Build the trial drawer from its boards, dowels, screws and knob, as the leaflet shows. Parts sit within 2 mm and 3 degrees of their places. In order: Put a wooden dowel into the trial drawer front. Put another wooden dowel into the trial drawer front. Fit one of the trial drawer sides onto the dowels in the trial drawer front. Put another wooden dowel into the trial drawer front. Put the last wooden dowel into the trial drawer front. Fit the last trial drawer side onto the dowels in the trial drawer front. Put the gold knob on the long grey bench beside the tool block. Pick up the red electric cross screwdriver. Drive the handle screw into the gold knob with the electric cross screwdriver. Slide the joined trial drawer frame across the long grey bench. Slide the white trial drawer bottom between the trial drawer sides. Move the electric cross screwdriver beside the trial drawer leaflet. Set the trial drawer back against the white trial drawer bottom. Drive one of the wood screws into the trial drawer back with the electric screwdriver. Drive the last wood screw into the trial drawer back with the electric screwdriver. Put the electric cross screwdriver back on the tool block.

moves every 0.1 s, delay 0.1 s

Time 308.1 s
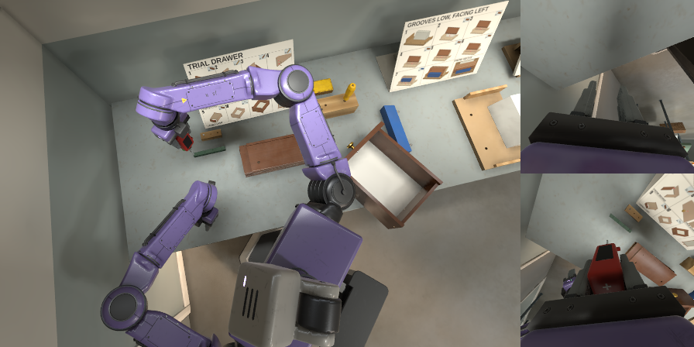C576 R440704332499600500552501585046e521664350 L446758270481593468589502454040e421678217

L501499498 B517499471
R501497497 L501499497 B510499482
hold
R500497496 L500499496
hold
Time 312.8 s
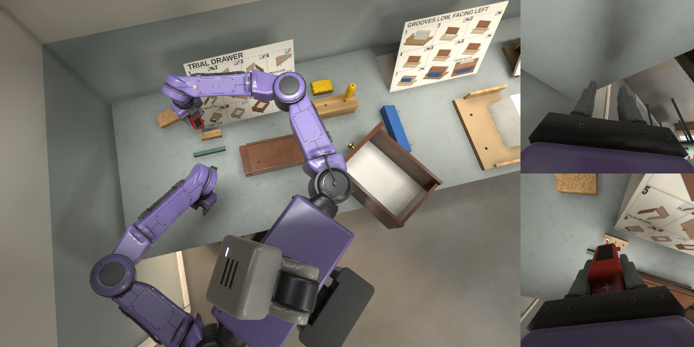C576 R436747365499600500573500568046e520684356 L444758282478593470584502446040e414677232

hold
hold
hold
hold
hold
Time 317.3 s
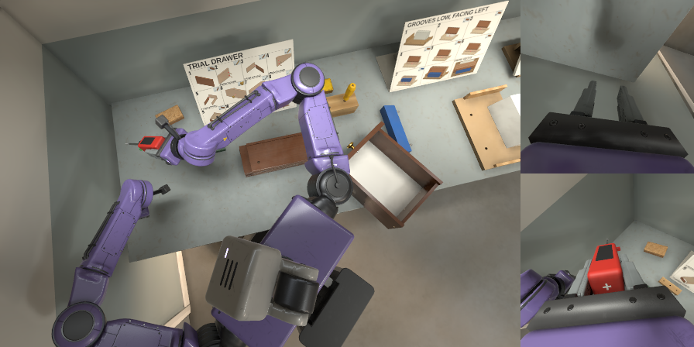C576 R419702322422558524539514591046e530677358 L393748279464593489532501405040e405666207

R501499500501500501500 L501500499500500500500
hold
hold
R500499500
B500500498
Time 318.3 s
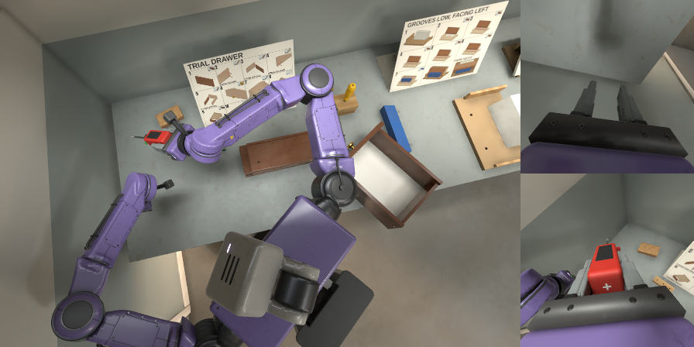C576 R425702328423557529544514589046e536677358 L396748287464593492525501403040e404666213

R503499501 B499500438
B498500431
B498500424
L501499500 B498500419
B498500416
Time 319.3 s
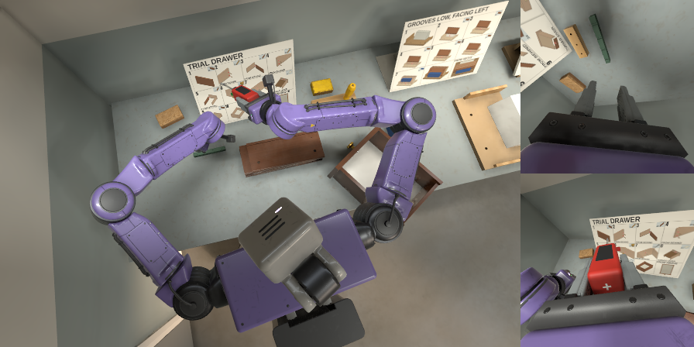C576 R491702363449557564583514554046e600677333 L445748343464593511473501404040e413666273

L500500499 B498500429
R499499499 B498500437
L499500499 B499500446
B499500455
L498500499 B499500466
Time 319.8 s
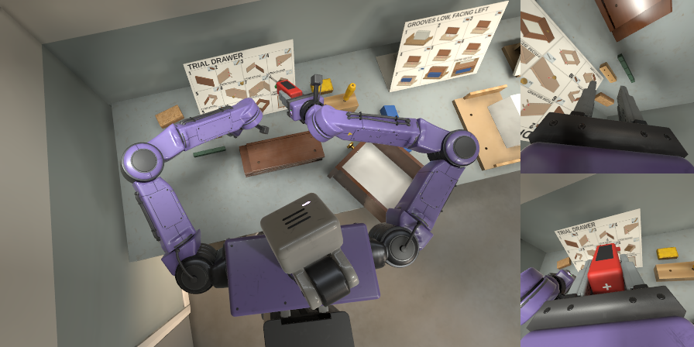C576 R523702366465557574593514534046e623677311 L473748357468593519452501412040e428666297

R498499500 B499500477
B500500488
R497499499 L498500499 B499500494
B497500493
L498500499 B495500485
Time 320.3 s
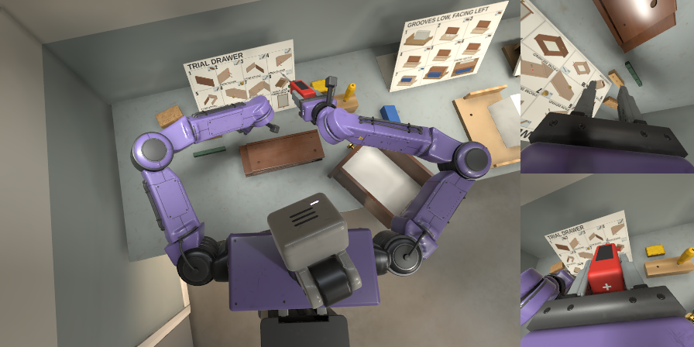C576 R531702366469557576595514528046e629677303 L481748359469593521446501416040e433666304

B493500475
R503498498 L502498498 B491500465
B489500457
L502499499 B487500450
B485501444
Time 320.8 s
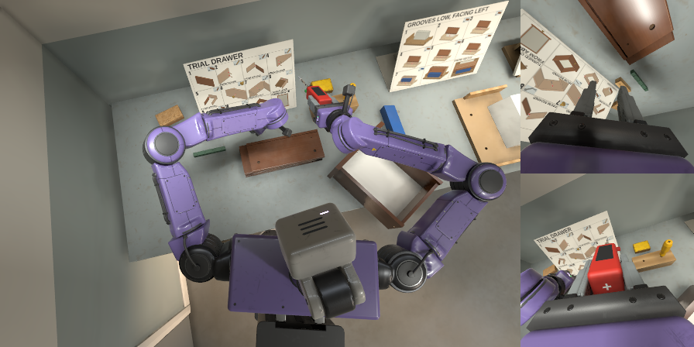C576 R546702360478557579597514518046e636677290 L495748359471593524438501422040e440666308

R500498498 B483501437
L501499499 B481501431
R501498498 B479501426
B478501420
B477502415
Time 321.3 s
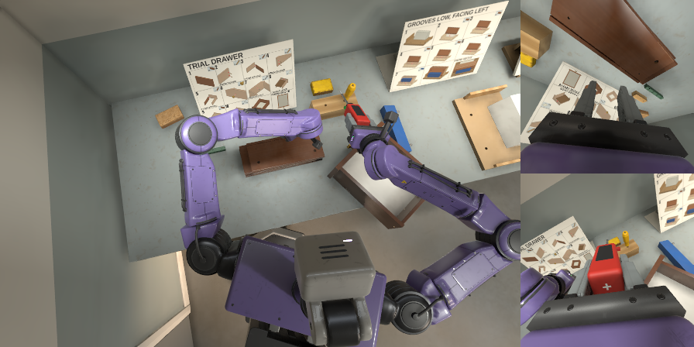C576 R575702343496557582599514495046e646677255 L525748353477593530422501438040e460666316

R500499498 B477502411
B476502410
B475502409
B475502407
B475502406
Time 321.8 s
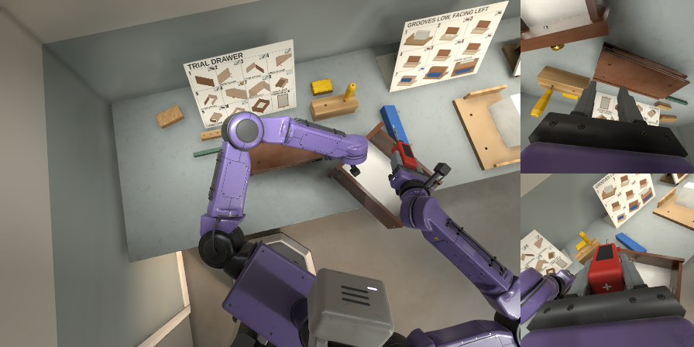C576 R607702310520557579593514466046e649677206 L562748335487593535407501464040e488666319

R499498499 B475503408
L500500500 B475502410
B476502412
B477502416
B478502418
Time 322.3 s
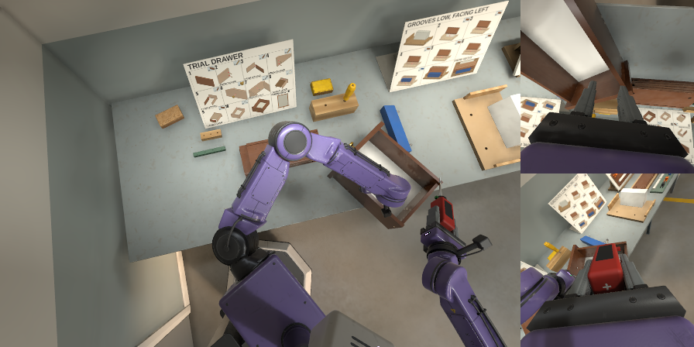C576 R628702268544557569578514439046e635677156 L593748305499593538400501495040e517666313

R499499501 B479502424
B481502430
B482502436
L499500501 B484502443
B486501450
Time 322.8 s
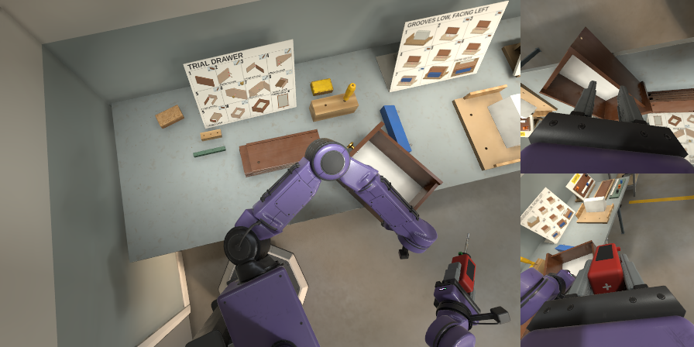C576 R634702230560557556560514421046e612677119 L610748275508593537402501520040e540666302

R499499501 L498500501 B488501458
L499500502 B490501465
R499499502 B492501472
B494501480
B497501488
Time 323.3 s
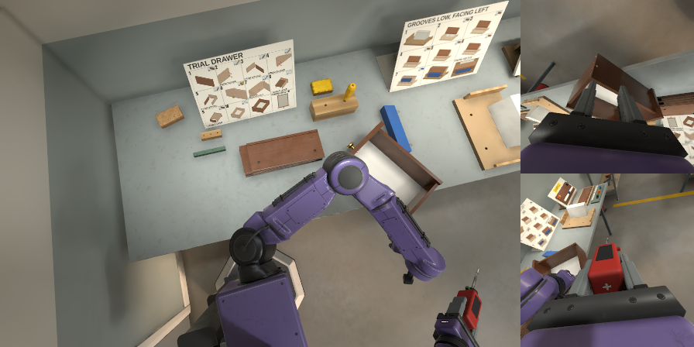C576 R633702211567557547549514414046e595677102 L615748259513593535406501533040e550666293

R500499502 L499500502
hold
hold
hold
hold
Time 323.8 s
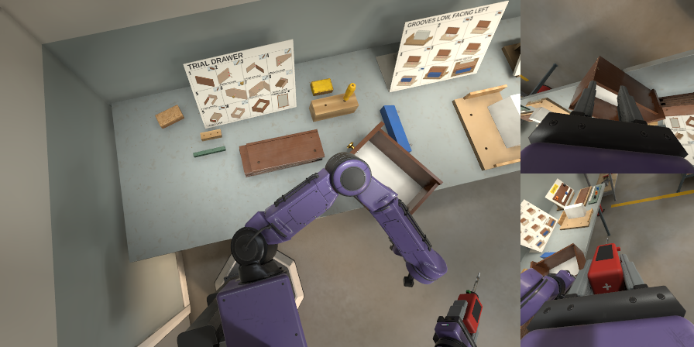C576 R633702210568557546548514413046e593677100 L616748258514593535406501534040e551666292

hold
hold
L500500500
hold
hold
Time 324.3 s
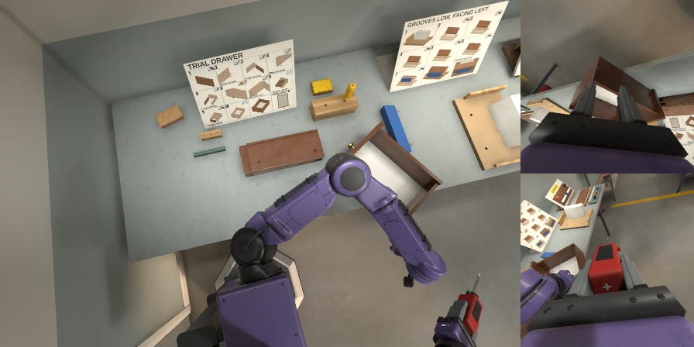C576 R633702209568557546548514413046e593677100 L616748257514593535406501534040e551666292

hold
R491511503501498494500 L502497505499504500500 B500500500
R483525508501495489500 L506496510498508501500
R473542513500492483500 L510493518497514501500
R466551517499490480500 L513493523497518502500
R462557518498489479500 L516496527496522501500
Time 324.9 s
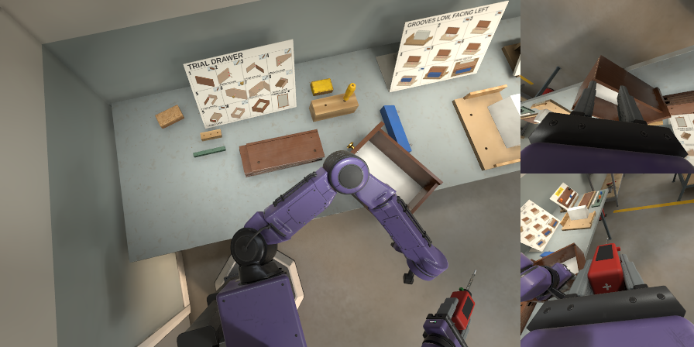C576 R630708211571551549552510415046e593680100 L617747260515593532408501540040e550666294

R460559518498489479500 L519501527496525501500
R460560517497490479500 L524508524496523498500
R460561517496490479500e509540530 L528513520496519495500
R460561517496490478500 L532515516498512494500
R459561517495491479500 L533515514500507494500
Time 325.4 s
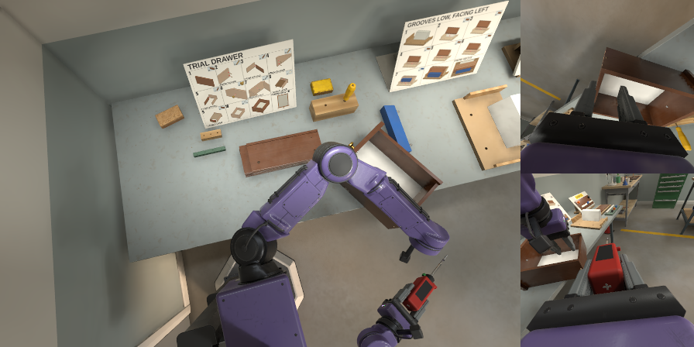C576 R615731217575531558563491423046e597692108 L625748270524595522424504565040e545669301

R459561516495491479500 L529518514503503497500
R459560516495492479500 L522522514505502500500
R459560516496492479500 L515525513506501502500
R459560516496492479500 L510526511506501502500
R461558516496493480500e480551535 L506524508504501501500
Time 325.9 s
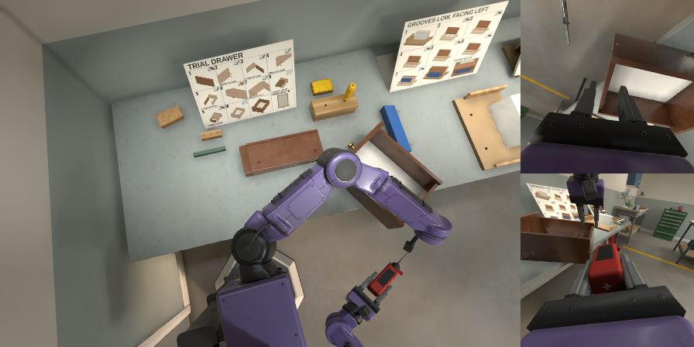C576 R600756224575513565565467431046e597710124 L635755275528593523429504571040e549675298

R466555516496494482500 L504522505503501501500
R480545517497495487500 L503519503
R495534517 L502516502
R504519513 L501511501
L500506501
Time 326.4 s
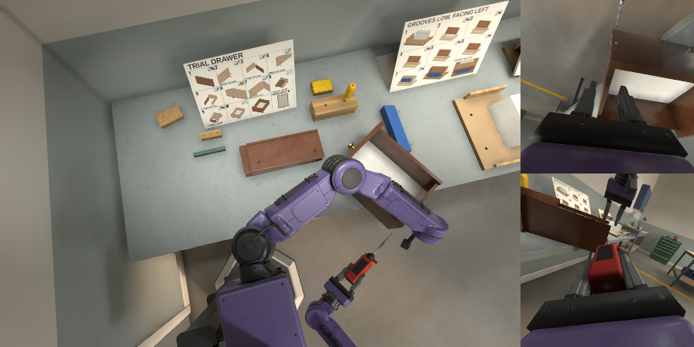C576 R589776230571500570561451438046e589727136 L637764278526593526430500571040e553679295

hold
hold
hold
hold
hold
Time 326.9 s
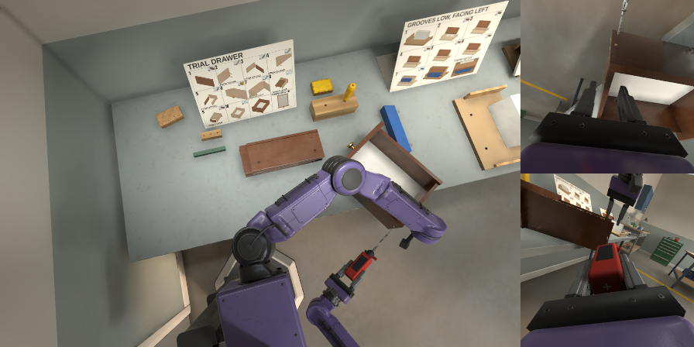C576 R590779232571500571561450439046e589727138 L637766278526593526430500571040e553680295

hold
hold
L502506501
L504513503
L506521505
L507525506
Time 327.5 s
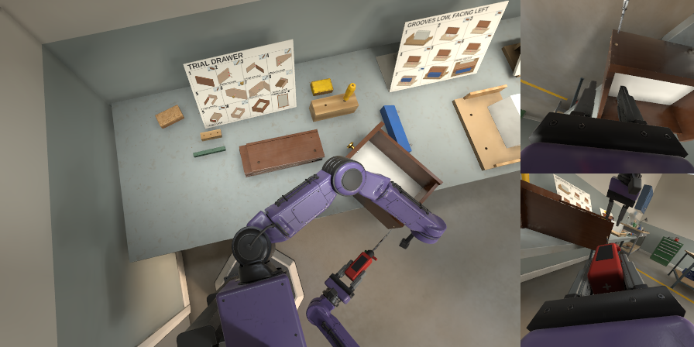C576 R590779232571500571561450439046e589727138 L638767279527593526430500571040e553681294

L507525506
L506522506500500499500
L504515504
hold
hold
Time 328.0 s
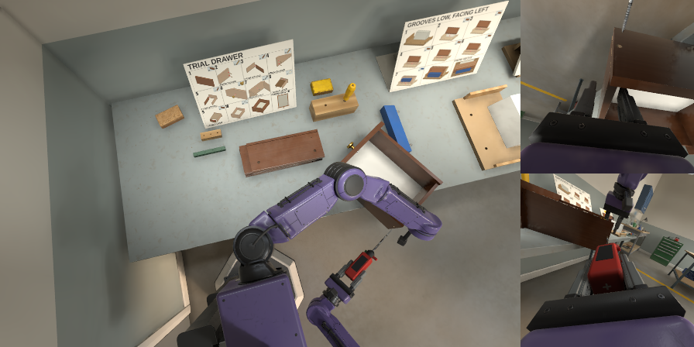C576 R590779232571500571561450439046e589727138 L640776281527593526430500571040e555687292

hold
hold
L500500500500500500460
hold
hold
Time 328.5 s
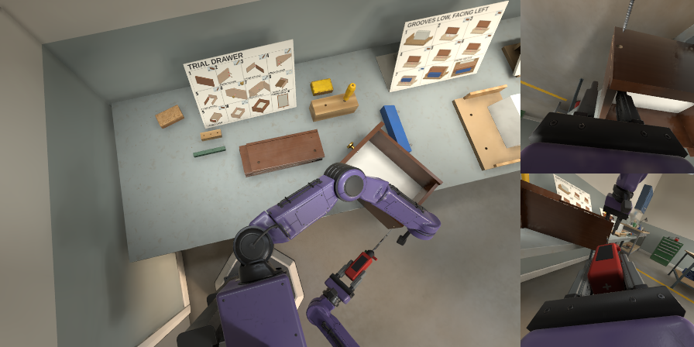C576 R590779232571500571561450439046e589727138 L641777281527593526430500571019e555687292

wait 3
R501500501
R502500502
R504500503501500499500
R505499504
R505499504
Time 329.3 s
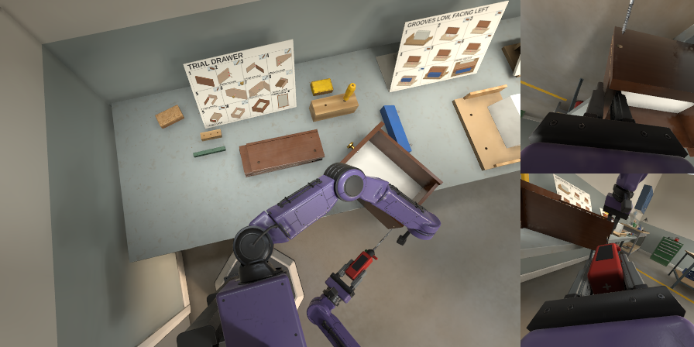C576 R591779232571500571561450439046e589727139 L641777281527593526430500571017e555687292

R505499505
R505499505
R505499505
R505499504
R505499504
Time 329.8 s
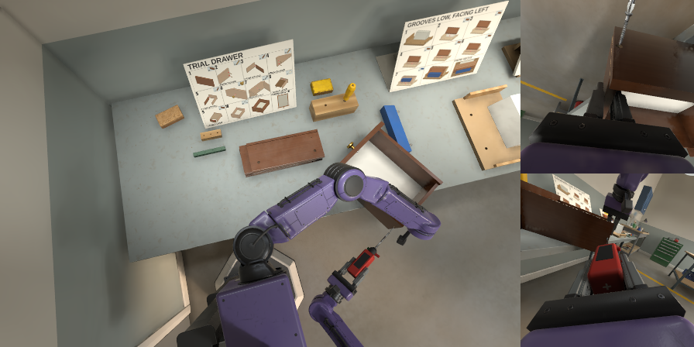C576 R593779235571499571561450439046e589727140 L641777281527593526430500571017e555687292

R505499504
R505499505
R505499505
R505499505
R505499504
